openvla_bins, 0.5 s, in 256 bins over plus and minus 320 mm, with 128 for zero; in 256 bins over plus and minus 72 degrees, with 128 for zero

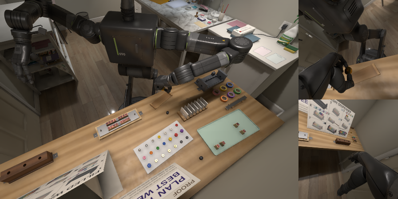R -547 -131 657, 0 59 81, -15 80 -58, 96, tips 15 -12 123, 21 106 124, 4 106 125, -13 107 122, -28 104 102. L 76 -54 768, 0 59 81, 77 51 -38, 11, tips 18 -29 106, 18 -65 107, 6 -45 65, -10 -41 58, -22 -41 52. Base. Camera 694, 0 -59 -81

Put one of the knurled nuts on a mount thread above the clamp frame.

128 128 128 128 128 128 255 128 128 128 128 128 128 128 128 128 128 128 128 128 128 128 86 151 112 128 129 128 0 128 128 128 128 128 128 128 128 128 128 128 128 128 128 128 128 128 128
